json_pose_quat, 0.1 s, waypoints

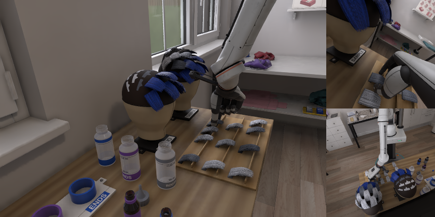R 628 -214 34, 16 4 -99, 27 -96 0, 22, tips 21 37 176, 22 97 178, 9 62 105, -14 57 94, -31 55 85. Base. Camera 189 511 449, 66 -64 -39, -71 -70 -4
{"arm": {"position": [0.628, -0.214, 0.034], "rotation": [0.010, -0.987, -0.138, -0.080], "gripper": 0.022, "thumb": [0.021, 0.037, 0.176], "index": [0.022, 0.097, 0.178], "middle": [0.009, 0.062, 0.105], "ring": [-0.014, 0.057, 0.094], "little": [-0.031, 0.055, 0.085]}, "base": [0.000, 0.000, 0.000]}

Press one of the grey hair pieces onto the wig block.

{"arm": {"position": [0.629, -0.214, 0.034], "rotation": [0.002, -0.987, -0.137, -0.080], "gripper": 0.017, "thumb": [0.022, 0.040, 0.176], "index": [0.022, 0.093, 0.177], "ring": [-0.014, 0.057, 0.095], "little": [-0.030, 0.055, 0.084]}, "base": [-0.001, 0.000, 0.000]}
